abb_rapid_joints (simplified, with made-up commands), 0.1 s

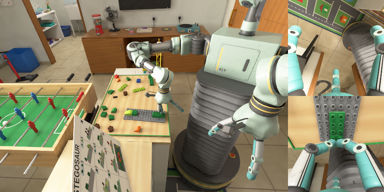R joints 81 59 -99 136 -135 99 48, 327 -254 63, 0 -1 -100, -100 0 0, 70, tips 0 -8 147, 8 5 147, -98 56 127. L joints 112 26 -98 81 -110 117 -74, 530 137 305, 0 0 -100, 0 -100 0, 142, tips 0 82 147, 71 -41 147, -71 -41 147. Torso joints 336. Base. Camera 894 92 708, -59 -51 -62, -62 78 -5
T_ROB_R: MoveAbsJ [81.3,58.6,-99.1,135.6,-135.2,99.0,47.9], v10, fine, tool0;
T_ROB_R: g_MoveTo 70.5;
T_ROB_R: Set_thumb [0.0,-8.1,146.8];
T_ROB_R: Set_index [7.7,4.7,146.9];
T_ROB_R: Set_middle [-97.6,56.2,127.0];
T_ROB_L: MoveAbsJ [111.5,25.8,-97.6,81.3,-110.0,116.7,-74.0], v10, fine, tool0;
T_ROB_L: g_MoveTo 142.1;
T_ROB_L: Set_thumb [0.0,82.0,146.6];
T_ROB_L: Set_index [71.1,-41.0,146.5];
T_ROB_L: Set_middle [-71.1,-41.0,146.5];
Set_torso [335.7];
Set_base [0.0,0.0,0.0];

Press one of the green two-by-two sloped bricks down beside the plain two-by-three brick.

T_ROB_R: MoveAbsJ [80.5,58.7,-99.3,135.1,-135.4,98.3,47.8], v40, fine, tool0;
T_ROB_R: g_MoveTo 70.2;
T_ROB_R: Set_thumb [0.0,-8.0,146.1];
T_ROB_R: Set_index [6.9,4.1,147.1];
T_ROB_R: Set_middle [-97.8,56.4,126.7];
Set_base [0.0,-0.2,0.0];
